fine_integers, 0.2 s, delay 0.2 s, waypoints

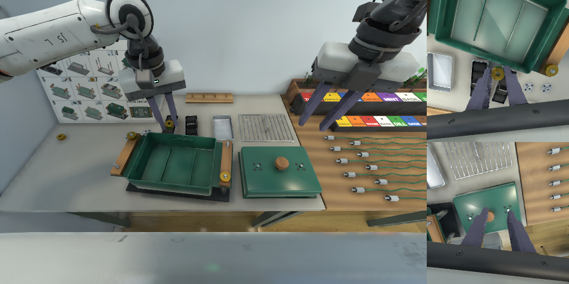R 399 -249 1013, 0 0 -100, -36 -93 0, 38. L 447 132 957, 0 0 -100, -39 92 0, 26. Base. Head 0 55. Camera 142 0 1294, 57 0 -82, 0 -100 0
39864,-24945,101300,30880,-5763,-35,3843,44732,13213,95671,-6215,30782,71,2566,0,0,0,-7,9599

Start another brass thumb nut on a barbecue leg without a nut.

39868,-24954,101298,30925,-5708,-63,3843,40966,2361,97496,267,31394,2,0,-12,1,-12,-59,9599
